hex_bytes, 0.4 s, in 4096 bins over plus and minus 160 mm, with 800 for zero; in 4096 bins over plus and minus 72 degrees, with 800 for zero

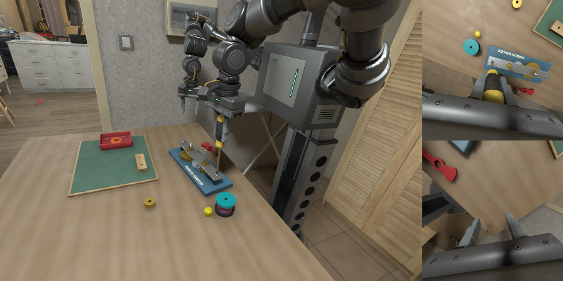R -73 352 940, 0 100 0, -100 0 7, 54. L 50 265 537, 0 100 0, -58 0 81, 29. Base. Camera 462, 4 47 88, 100 -8 0

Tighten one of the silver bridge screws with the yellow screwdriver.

80080080080080080081D7FB7F977A801801630FED800800800
